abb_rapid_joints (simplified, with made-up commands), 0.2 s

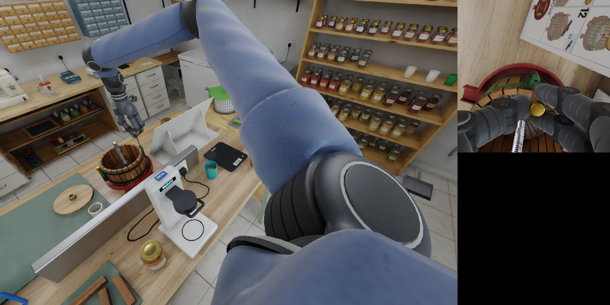R joints 109 35 -129 73 -67 23 -68, 928 -396 238, 0 1 -100, -96 -27 0, 2, tips 0 -14 176, 15 11 178, -15 10 178. Torso joints 900. Base. Head -53 43. Camera 109 -74 811, 44 -58 -69, -80 -60 0
MoveAbsJ [109.3,34.6,-129.1,73.4,-66.9,23.2,-67.5], v10, fine, tool0;
g_MoveTo 2.0;
Set_thumb [0.0,-14.1,176.0];
Set_index [15.2,10.6,177.7];
Set_middle [-15.2,10.2,177.5];
Set_torso [900.1];
Set_base [0.0,0.0,0.0];
Set_head [-52.9,42.9];

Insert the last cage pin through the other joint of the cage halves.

MoveAbsJ [108.7,34.7,-129.0,73.5,-66.5,22.8,-67.4], v40, fine, tool0;
g_MoveTo 0.0;
Set_thumb [0.0,-9.9,174.4];
Set_index [15.2,7.0,176.3];
Set_middle [-15.2,8.2,176.5];
Set_base [0.0,-0.1,0.0];
